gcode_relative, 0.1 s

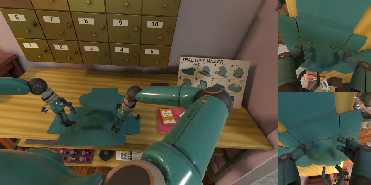R 472 -126 39, 2 38 -92, -98 18 5, 65, tips 0 -42 142, 12 40 142, -12 39 141. L 490 115 41, 3 -39 -92, 97 22 -6, 65, tips 0 42 141, 12 -42 143, -12 -39 141. Base. Camera 28 -230 651, 75 0 -66, 3 -100 4

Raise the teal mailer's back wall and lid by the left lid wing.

T1 G91 G1 X-4.4 Y3.9 Z-0.9 A0.2 B0.2 C0.0 S54.2
T1 M100 (thumb) 0.0 2.6 -2.7
T1 M100 (index) 0.0 1.3 2.7
T1 M100 (middle) 0.0 3.2 3.6
T2 G91 G1 X8.9 Y-1.1 Z0.5 A-1.6 B1.1 C4.6 S53.4
T2 M100 (thumb) 0.0 -1.8 -2.2
T2 M100 (index) 0.0 3.4 -3.8
T2 M100 (middle) 0.0 -3.3 3.8
